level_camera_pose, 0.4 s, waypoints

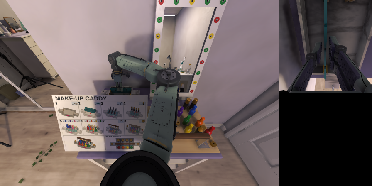R -153 492 563, -2 100 0, -1 0 -100, 15. Base. Camera 554, 0 70 72, 100 0 0
R462623391498600500499500400015 B500500500

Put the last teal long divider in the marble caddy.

R466610388499600500499500400015
